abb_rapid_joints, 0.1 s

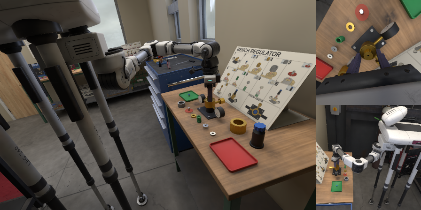R joints -56 98 90 119 -97 -87 -33, 660 -29 940, -1 0 -100, 51 86 0, 45. Torso joints 653. Base. Camera 309 -633 1282, 12 88 -46, 96 -22 -17
MoveAbsJ [-55.9,97.7,89.8,119.4,-97.2,-86.6,-32.6], vmax, fine, tool0;
g_MoveTo 45.4;
Set_torso [653.3];
Set_base [0.0,0.0,0.0];

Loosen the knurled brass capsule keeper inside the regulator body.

MoveAbsJ [-55.8,96.4,89.0,119.5,-96.3,-88.1,-6.4], vmax, fine, tool0;
Set_base [-0.2,0.0,0.0];
